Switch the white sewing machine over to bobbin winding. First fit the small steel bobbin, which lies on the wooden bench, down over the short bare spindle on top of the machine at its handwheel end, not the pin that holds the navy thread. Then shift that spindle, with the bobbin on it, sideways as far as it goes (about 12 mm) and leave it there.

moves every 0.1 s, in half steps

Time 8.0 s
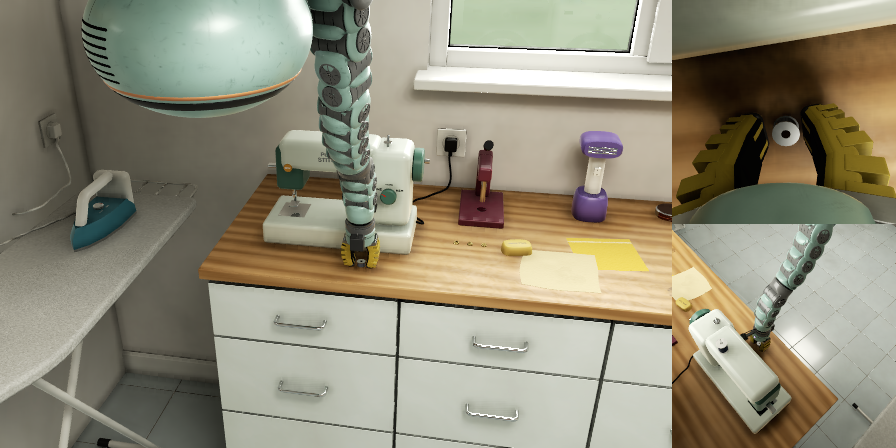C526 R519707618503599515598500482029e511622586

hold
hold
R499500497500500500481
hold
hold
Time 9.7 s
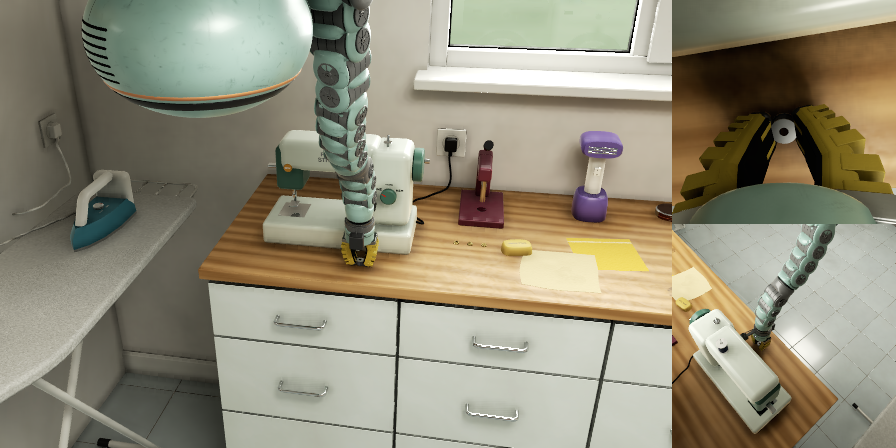C526 R519705618503599515598500482016e509623584

R503454502e464492475
R502442504e458484483
R507432505e455476491
R505426503e456472497
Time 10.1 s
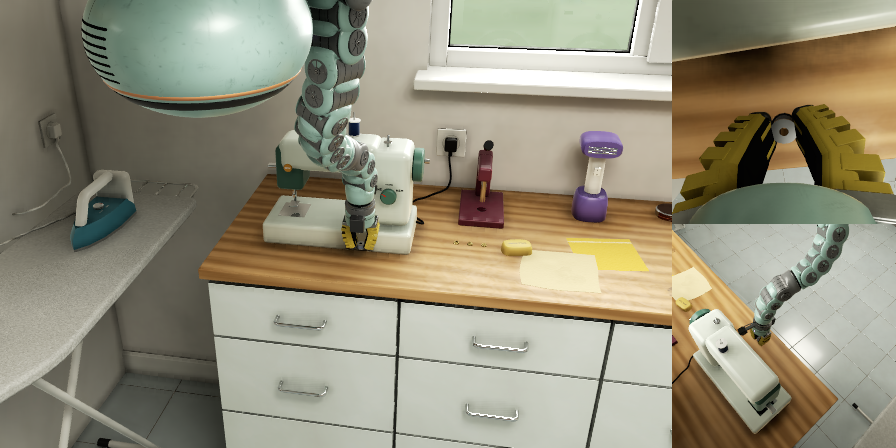C526 R519693618503599515598500482016e501620580

R507412507e456460508
R509394511500502500500e460450516
R513384513
R513384516
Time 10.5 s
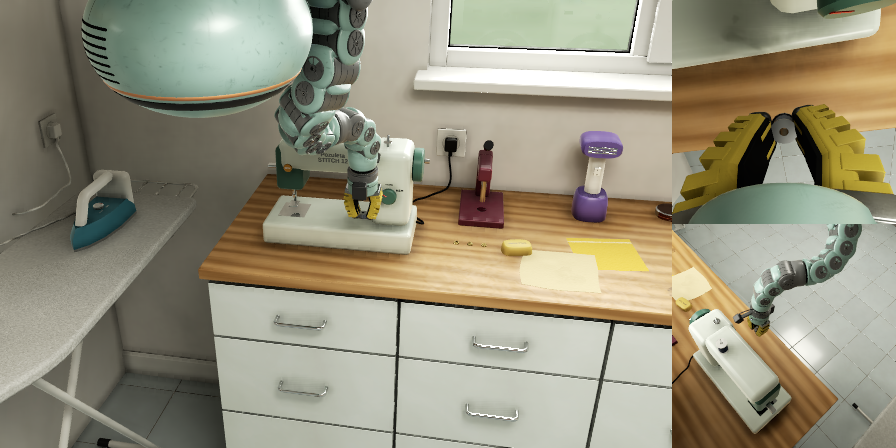C526 R521672620503599516598500482016e493611581

R513384523
R516386530
R520386538e510450553
R523390545e509438569
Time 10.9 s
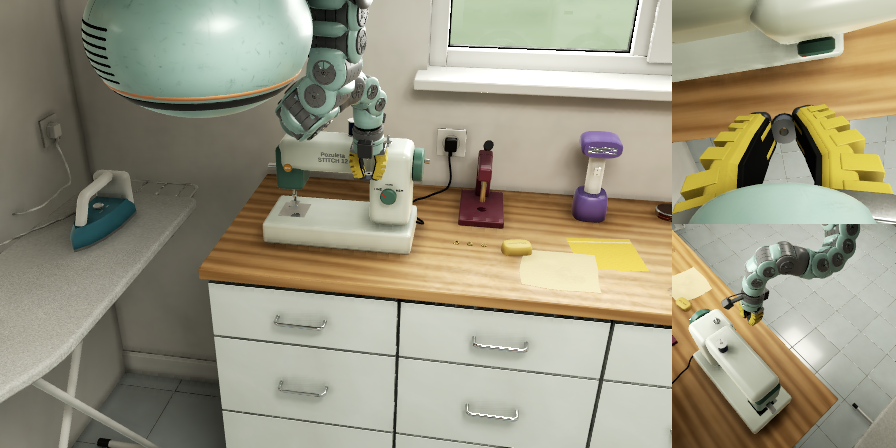C526 R524649626503599516598500482016e493602588

R528398555499500502500e513424584
R533408566e522418588
R541424574e538426579
R542442577
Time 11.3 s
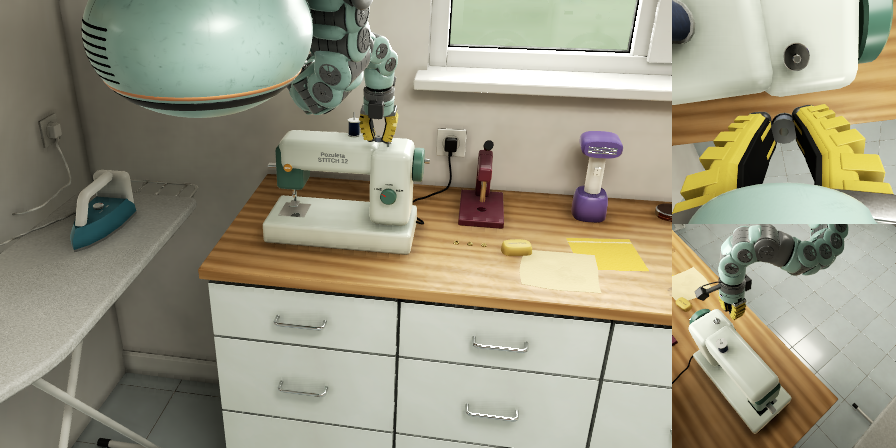C526 R531632640503599515598500482016e497587604

R537466566
R528484551
R515496527
hold
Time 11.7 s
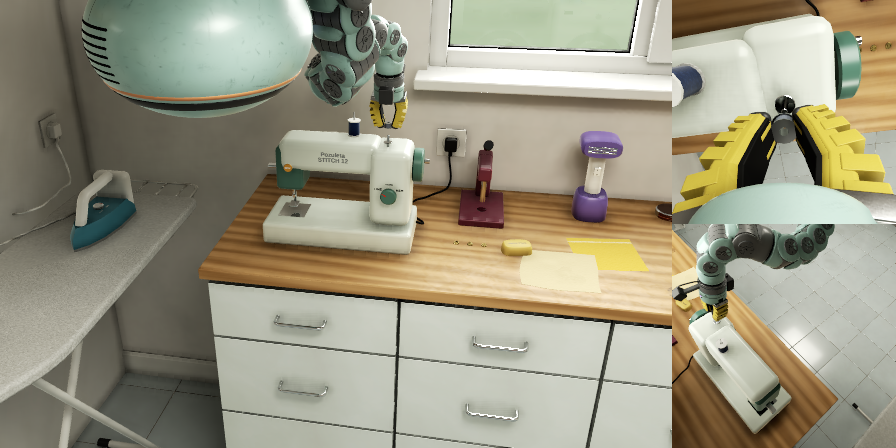C526 R536629648503599515598500481016e507583611

R499500502
hold
hold
R500502500
R499506502
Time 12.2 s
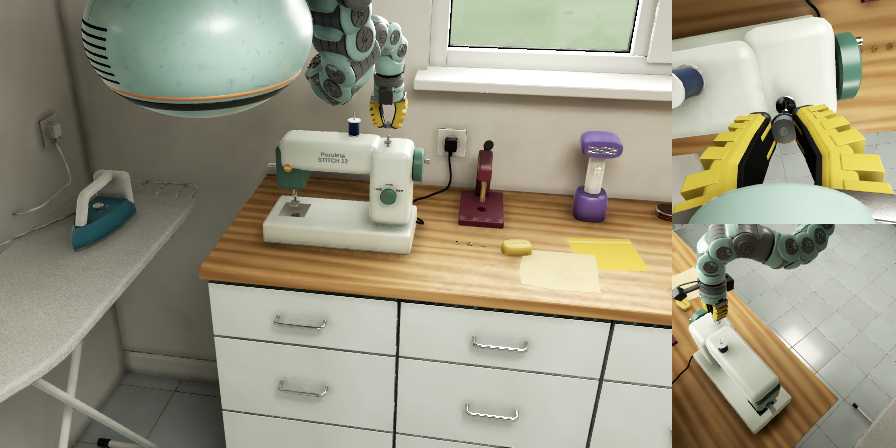C526 R536629648503599515598500481016e507583611

R499510502
R499512502
R502512501
R502512501
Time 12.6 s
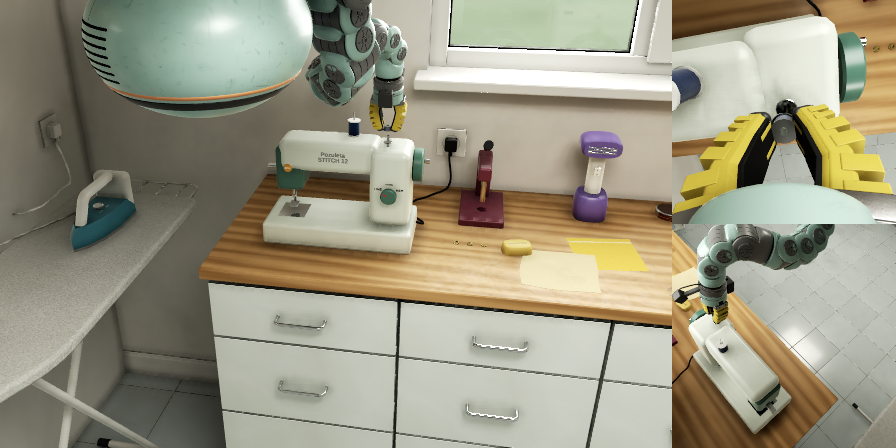C526 R535631649503599515598500481016e507584611

R502510501
R499510502
R500508500
R500508500
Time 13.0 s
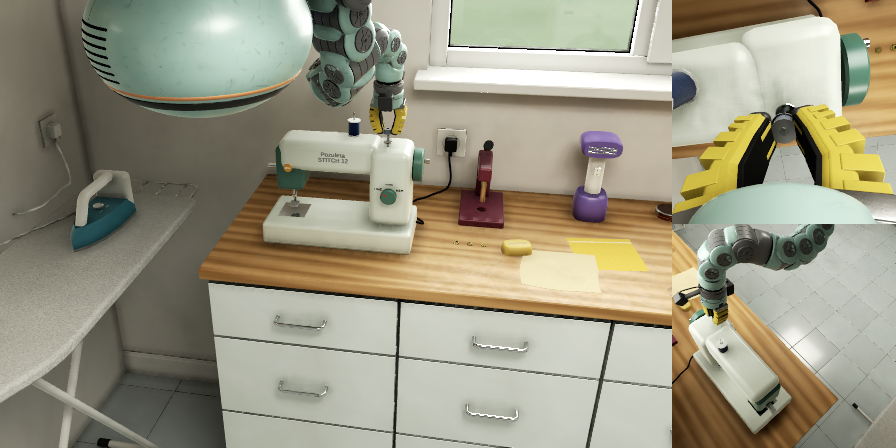C526 R535633649503599515598500482016e507585610

R500508500
R500508500
R501506498
R500500500
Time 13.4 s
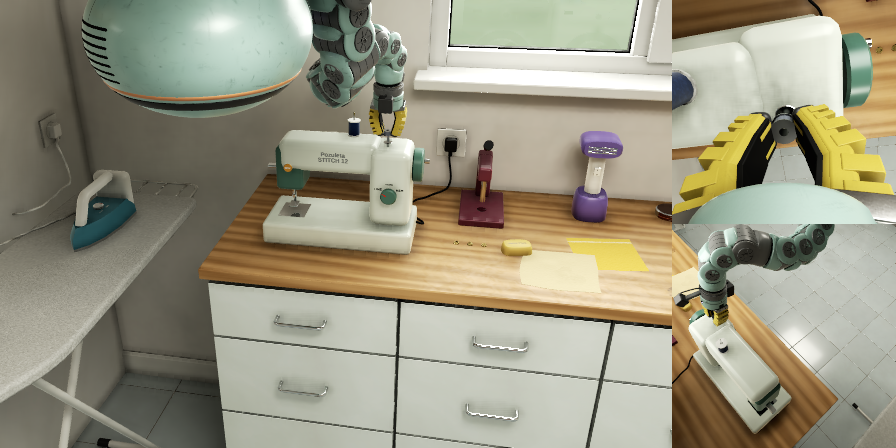C526 R535634649503599515598500482016e508586610

hold
R500500500
hold
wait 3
R501500498
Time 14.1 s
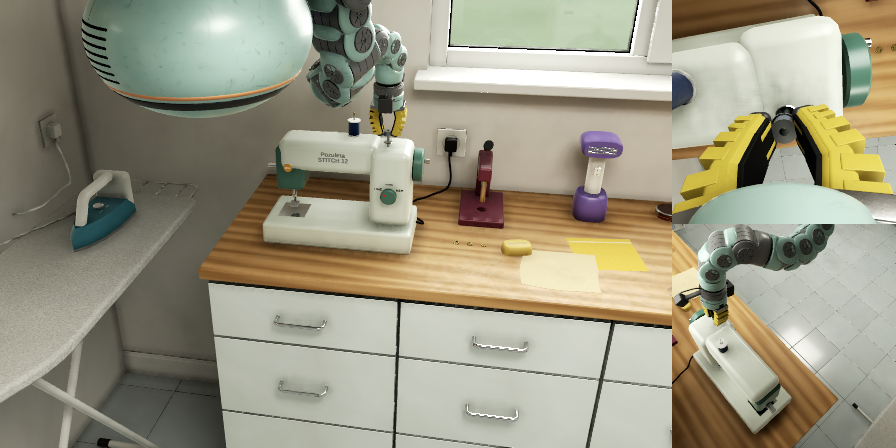C526 R535634649503599515598500481016e508586610

R504502498
R504502498
hold
R500502500
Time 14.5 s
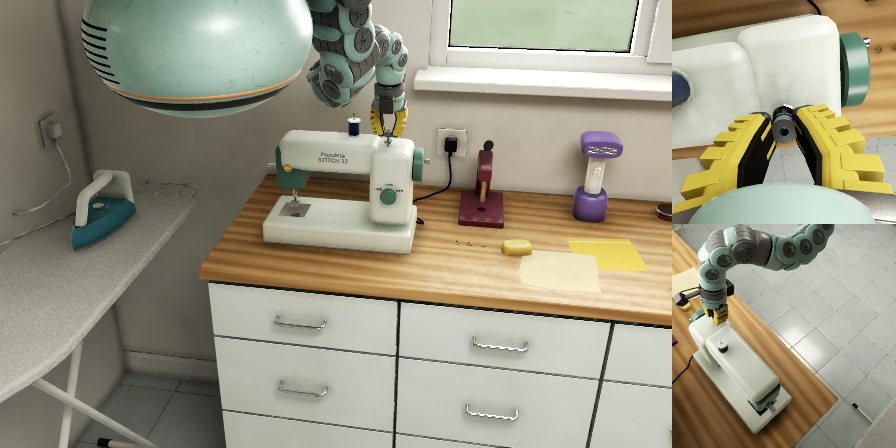C526 R536634649503599515598500481016e508586610

hold
R500504500
R500506500
R500508500
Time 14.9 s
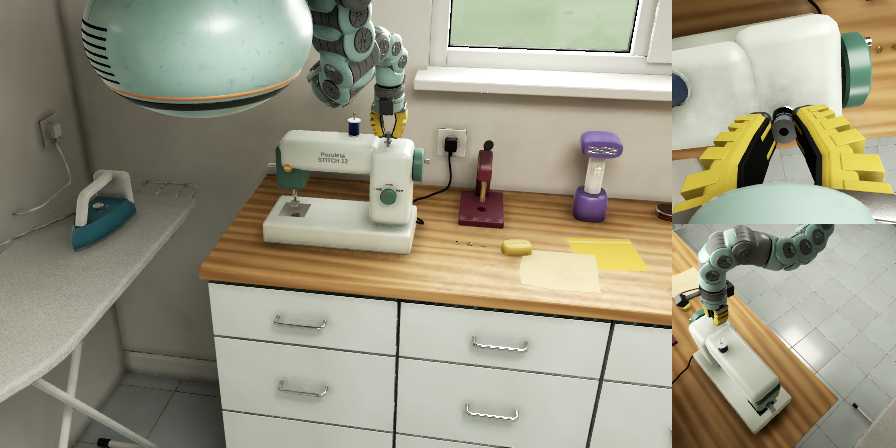C526 R536635649503599515598500481016e508587610

R500510500
R500510500
R500512500
R500512500
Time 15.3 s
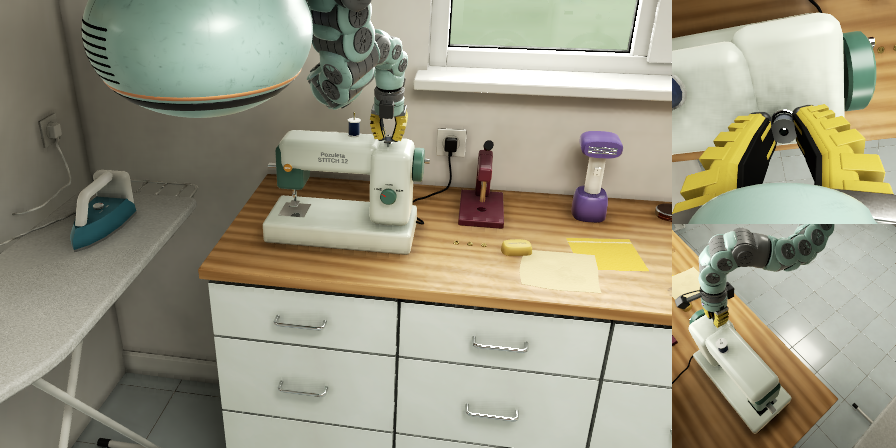C526 R536638649503599515598500481016e508588609

R500510500
hold
R500502500
hold
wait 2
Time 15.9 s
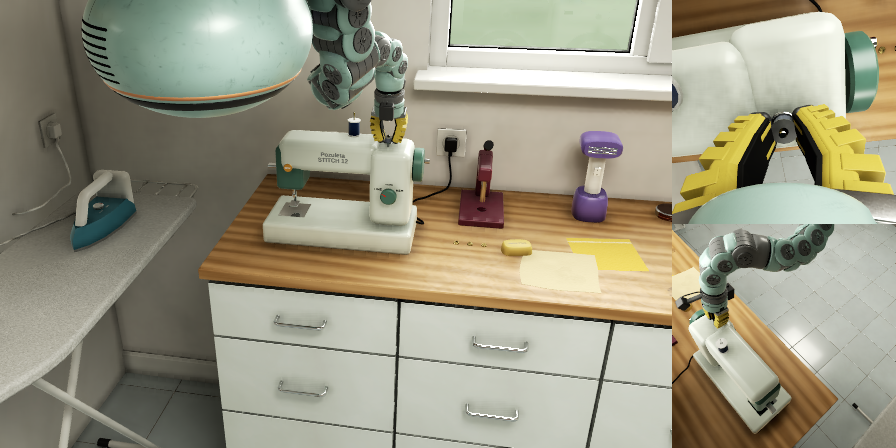C526 R536638649503599515598500481016e509588609

R506502499
R508502498
R511500498
R509500497
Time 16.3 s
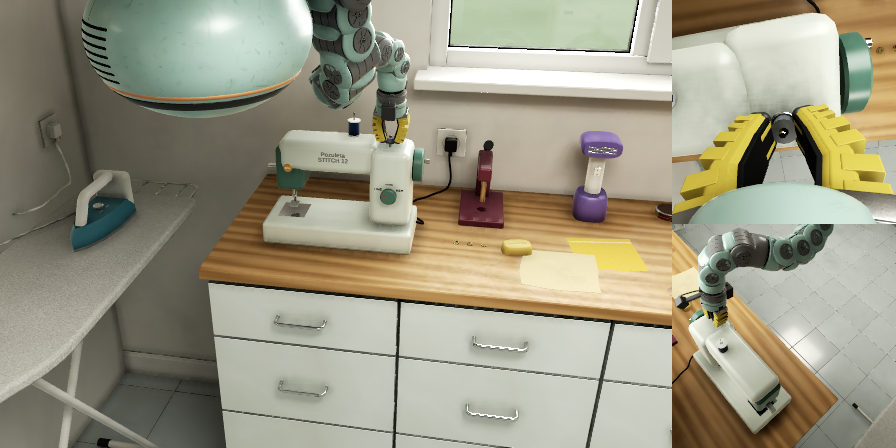C526 R537638648503599515598500481016e510588609

R511502498
R511502498
R511500498
R508500498
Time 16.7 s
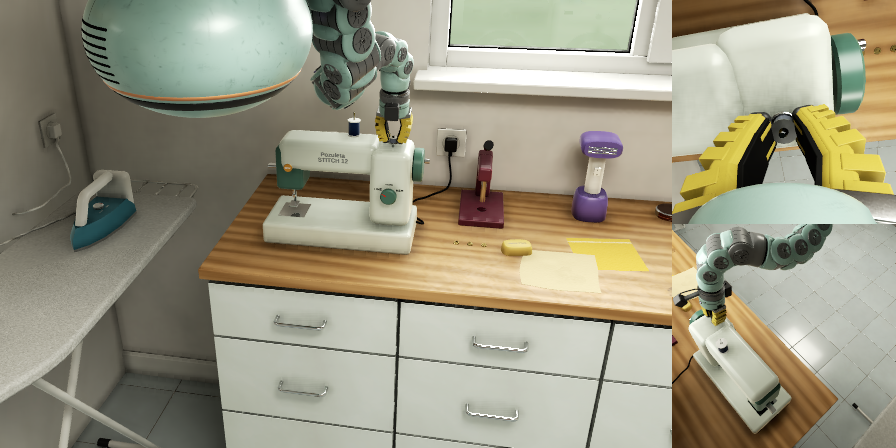C526 R539638648502599515598501482016e511589609

R508500498501500498500
hold
hold
R501500498500500500500
hold
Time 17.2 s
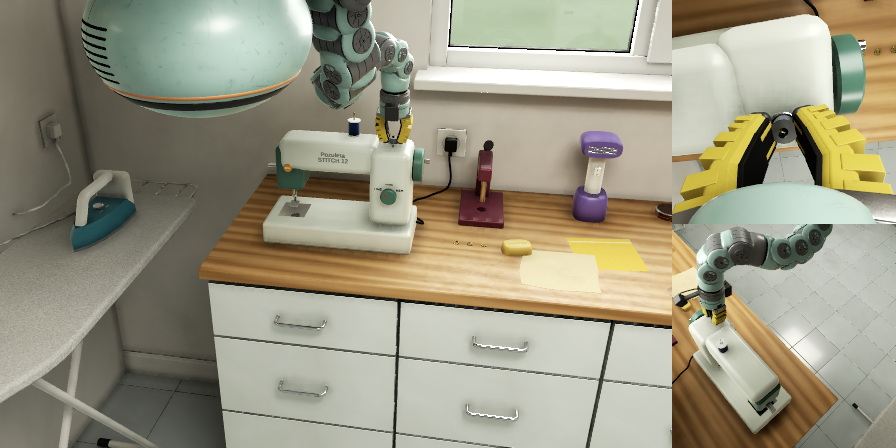C526 R539638648502599516598501482016e511589609

hold
hold
R500500500
hold
hold
hold
R500500500500500500521
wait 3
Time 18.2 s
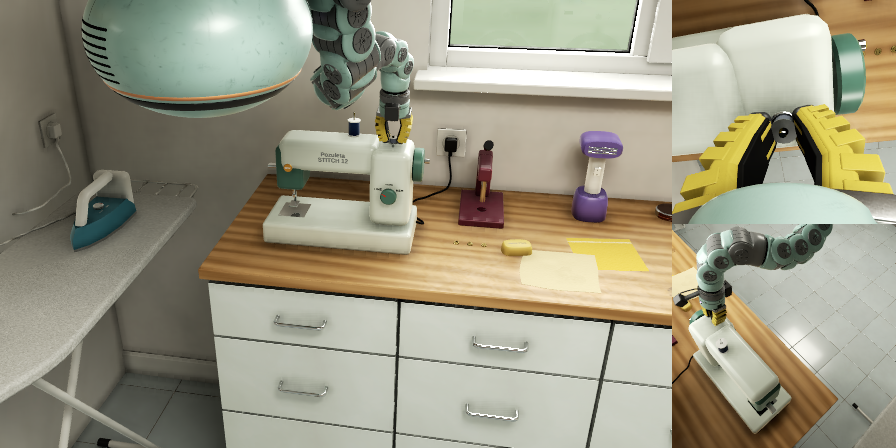C526 R539638648502599515598501482017e511589609

hold
hold
R500498500500500500516
R504480498499500497500
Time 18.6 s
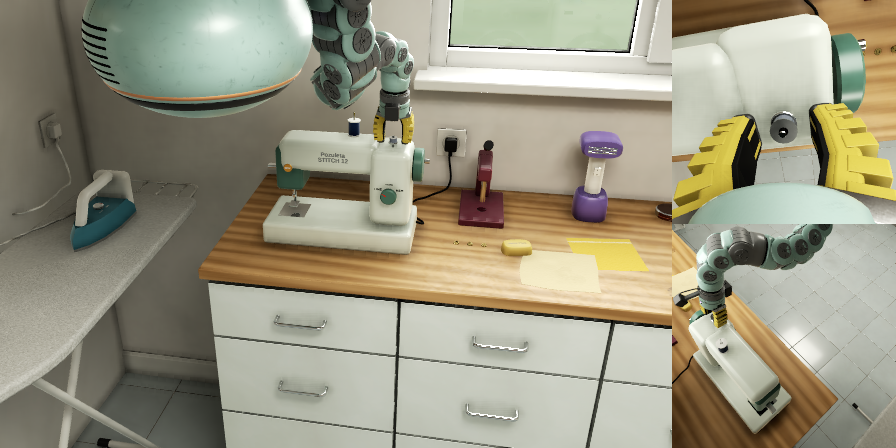C526 R539638648502599515598501482044e511588609

R506458495499500497540
R501434484501500498536
R493422471500500500500
R484430460
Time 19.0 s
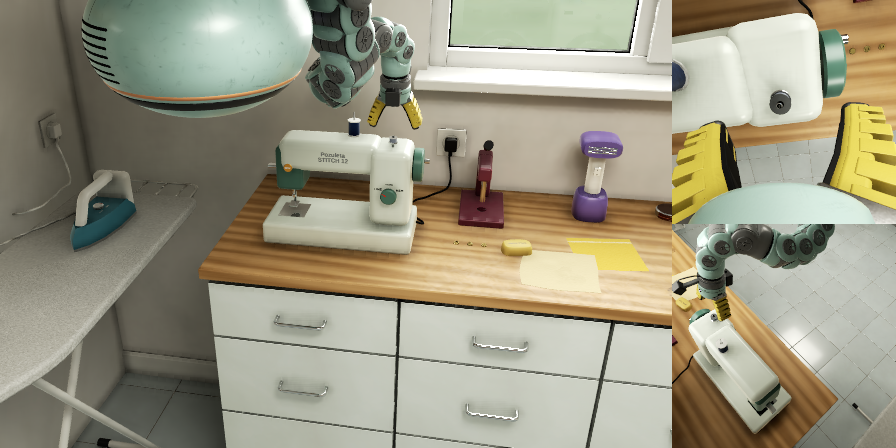C526 R539627645503599516598500482075e507583610

R482450456
R485476465
hold
R501500496497500501500
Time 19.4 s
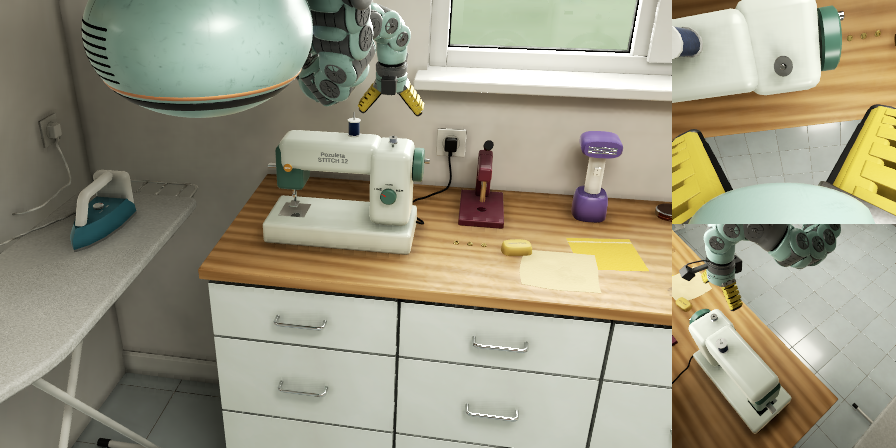C526 R536620639503599516598499482087e502579609

hold
hold
hold
hold
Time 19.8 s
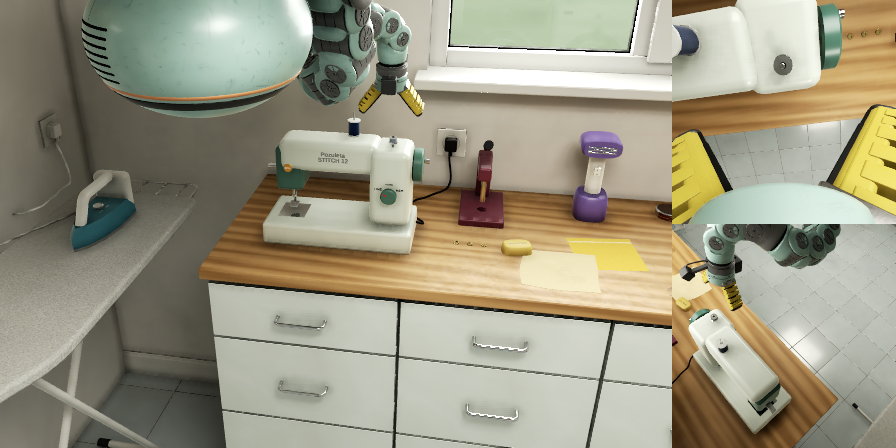C526 R536620638503599515598500482087e502578609

hold
hold
hold
hold
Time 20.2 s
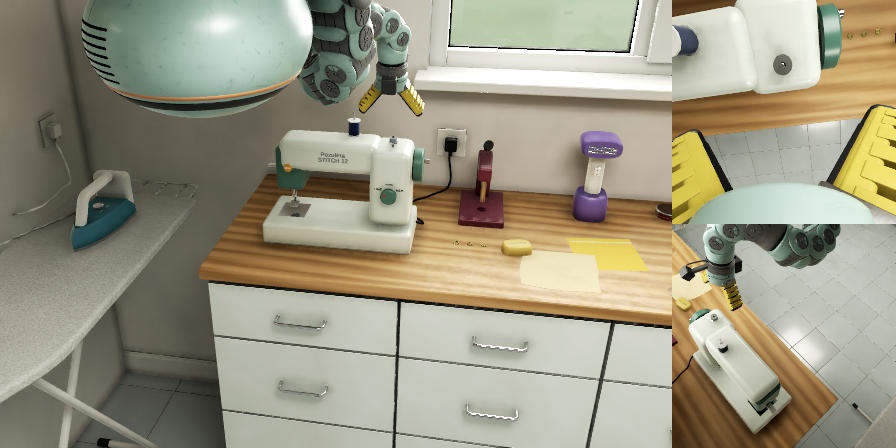C526 R536620638503599515598500482087e502578609

done
